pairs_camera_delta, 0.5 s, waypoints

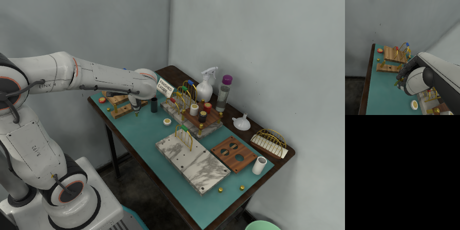R -160 -33 1024, -10 65 76, -15 -76 63, 1, tips 20 54 176, 35 77 179, 9 76 177, -14 61 79, -31 60 72. Base. Camera 808, 5 -73 -69

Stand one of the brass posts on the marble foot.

position x=+122 y=+103 z=-107 rotation rx=-0.9 ry=-0.1 rz=-0.1 grip=-1 thumb thumb_x=+3 thumb_y=+12 thumb_z=-4 index index_x=-2 index_y=-9 index_z=-3 middle middle_x=+0 middle_y=-2 middle_z=-1 ring ring_x=+0 ring_y=+0 ring_z=+0 little little_x=+1 little_y=+0 little_z=+0 | base forward=+0 left=+0 turn_left=+0.0
